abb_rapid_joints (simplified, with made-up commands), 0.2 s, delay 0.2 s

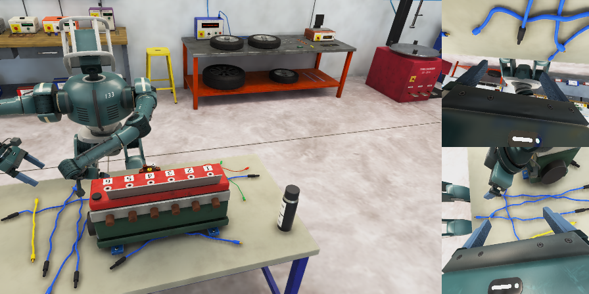R joints 109 72 -107 109 130 -65 -63, 421 -219 207, 4 66 -75, 100 0 5, 110. L joints 92 -8 -109 61 134 -106 47, 349 -40 109, -66 24 -71, -34 -94 0, 110. Torso joints 231. Base. Camera 1485 161 954, -80 26 -54, 28 96 5
T_ROB_R: MoveAbsJ [109.4,72.0,-106.8,109.2,130.3,-64.9,-62.7], v10, fine, tool0;
T_ROB_R: g_MoveTo 110.0;
T_ROB_L: MoveAbsJ [92.0,-7.7,-109.1,60.9,133.8,-105.8,47.0], v10, fine, tool0;
T_ROB_L: g_MoveTo 110.0;
Set_torso [231.2];
Set_base [0.0,0.0,0.0];

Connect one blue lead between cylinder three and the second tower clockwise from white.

T_ROB_R: MoveAbsJ [109.7,72.6,-106.9,110.1,129.7,-64.2,-61.3], v20, fine, tool0;
T_ROB_R: g_MoveTo 70.0;
T_ROB_L: MoveAbsJ [89.6,-8.5,-110.1,59.0,131.6,-105.4,44.8], v100, fine, tool0;
T_ROB_L: g_MoveTo 70.0;
Set_base [0.0,0.1,0.0];
